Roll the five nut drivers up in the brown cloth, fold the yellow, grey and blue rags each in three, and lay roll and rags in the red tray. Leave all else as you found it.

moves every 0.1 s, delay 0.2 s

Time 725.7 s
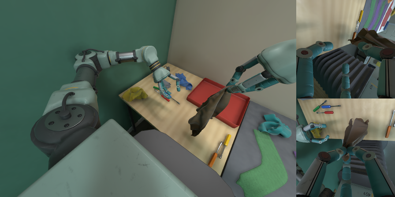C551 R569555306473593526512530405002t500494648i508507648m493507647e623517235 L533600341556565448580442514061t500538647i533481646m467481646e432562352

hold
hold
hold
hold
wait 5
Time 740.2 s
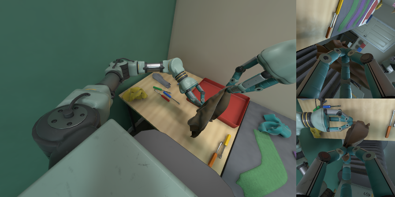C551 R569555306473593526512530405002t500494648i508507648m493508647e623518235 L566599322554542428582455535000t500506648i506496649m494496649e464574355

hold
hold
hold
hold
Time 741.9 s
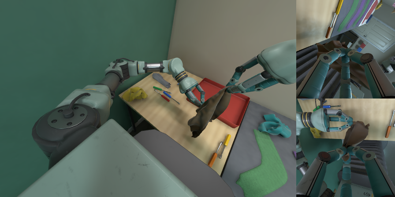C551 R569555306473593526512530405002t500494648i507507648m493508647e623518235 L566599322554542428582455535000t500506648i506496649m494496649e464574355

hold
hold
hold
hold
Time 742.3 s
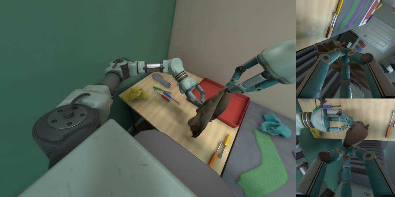C551 R569555306473593526512530405002t500494648i507507648m493508647e623518235 L566599322554542428582455535000t500506648i506496649m494496649e464574355

hold
hold
hold
hold
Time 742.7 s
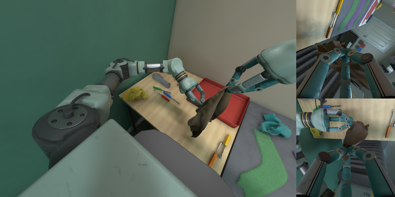C551 R569555306473593526512530405002t500494648i507507648m493508647e623518235 L566599322554542428582455535000t500506648i506496649m494496649e464574355

hold
hold
hold
hold
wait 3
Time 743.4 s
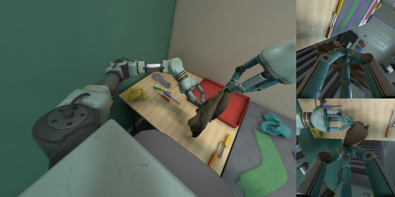C551 R569555306473593526512530405002t500494648i507507648m493508647e623518235 L566599322554542428582455535000t500506648i506496649m495496649e464574355

hold
hold
hold
hold
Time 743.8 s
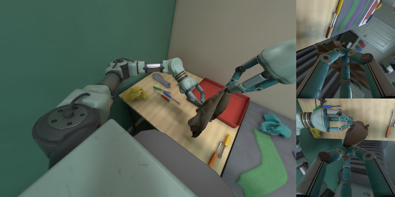C551 R569555306473593526512530405002t500494648i507507648m493508647e623518235 L566599322554542428582455535000t500506648i506496649m495496649e464574355

hold
hold
hold
hold
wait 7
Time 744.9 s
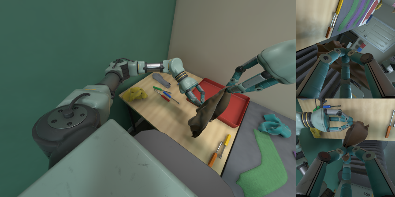C551 R569555306473593526512530405002t500494648i507507648m493508647e623518235 L566599322554542428582455535000t500506648i506496649m495496649e464574355

hold
hold
hold
hold
hold
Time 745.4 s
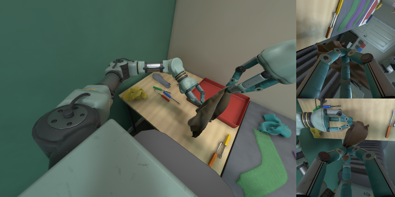C551 R569555306473593526512530405002t500494648i507507648m493508647e623518235 L566599322554542428582455535000t500506648i506496649m495496649e464574355

hold
hold
hold
hold
hold
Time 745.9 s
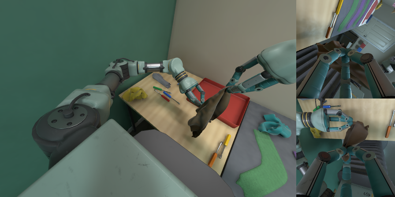C551 R569555306473593526512530405002t500494648i507507648m493508647e623518235 L566599322554542428582455535000t500506648i506496649m495496649e464574355

hold
hold
hold
hold
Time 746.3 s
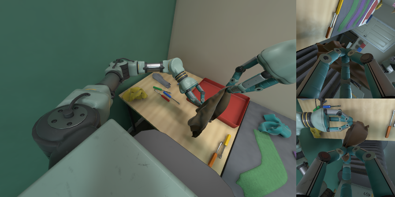C551 R569555306473593526512530405002t500494648i507507648m493508647e623518235 L566599322554542428582455535000t500506648i506496649m495496649e464574355

hold
hold
hold
hold
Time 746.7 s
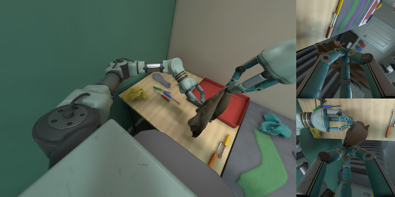C551 R569555306473593526512530405002t500494648i507507648m493508647e623518235 L566599322554542428582455535000t500506648i506496649m495496649e464574355

L497497501
L495495504
L493493507
L493493508
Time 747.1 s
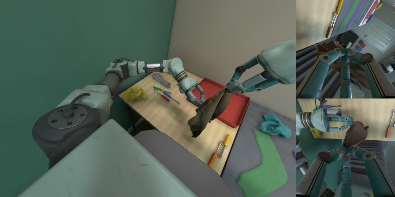C551 R569555306473593526512530405002t500494648i507507648m493508647e623518235 L566599322554542428582455535000t500506648i506496649m495496649e464574355

L493494507
L494494507
hold
hold
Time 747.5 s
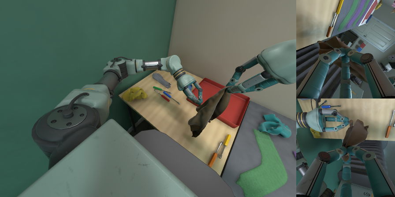C551 R569555306473593526512530405002t500494648i507507648m493508647e623518235 L564597326555542428582455535000t500506648i506496649m495496649e462573355

hold
hold
hold
hold
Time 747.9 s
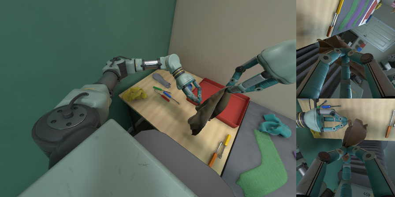C551 R569555306473593526512530405002t500494648i507507648m493508647e623518235 L563597327554542428582455535000t500506648i506496649m495496649e461572356

hold
hold
hold
hold
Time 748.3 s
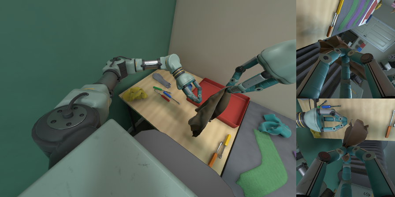C551 R569555306473593526512530405002t500494648i507507648m493508647e623518235 L563597327554542428582455535000t500506648i506496649m495496649e461572356

Lt500498498i498502497m502502497
Lt500499498i498501497m502501497
hold
Lt500496498i495503497m505503497
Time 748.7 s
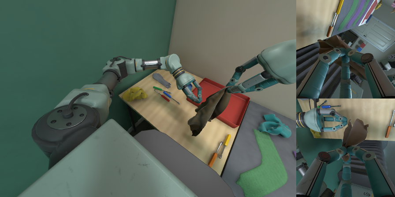C551 R569555306473593526512530405002t500494648i507507648m493508647e623518235 L563597327554542428582455535000t500507648i506496649m494496649e461572356

Lt500494497i493504496m507504496
hold
hold
hold
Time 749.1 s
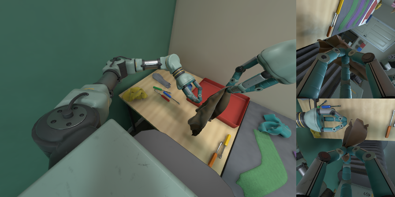C551 R569555306473593526512530405002t500494648i507507648m493508647e623518235 L563597327554542428582455535000t500506647i507496648m494495648e461572356

hold
hold
hold
hold
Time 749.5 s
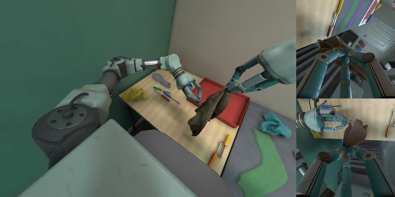C551 R569555306473593526512530405002t500494648i507507648m493508647e623518235 L563597327554542428582455535000t500506647i506495648m494495648e461572356

hold
hold
hold
Lt500495497
hold
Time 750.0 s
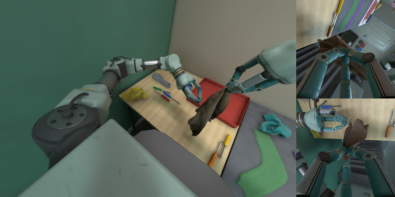C551 R569555306473593526512530405002t500494648i507507648m493508647e623518235 L563597327554542428582455535000t500506647i506495648m494495648e461572356

hold
Lt500496498
hold
hold
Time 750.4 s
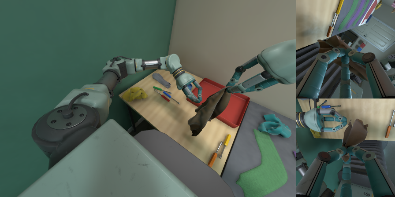C551 R569555306473593526512530405002t500494648i507507648m493508647e623518235 L563597327554542428582455535000t500506647i506495648m494495648e461572356

hold
hold
hold
hold
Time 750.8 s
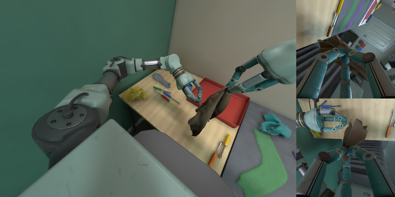C551 R569555306473593526512530405002t500494648i507507648m493508647e623518235 L563597327554542428582455535000t500507647i506496648m494496648e461572356

hold
hold
hold
hold
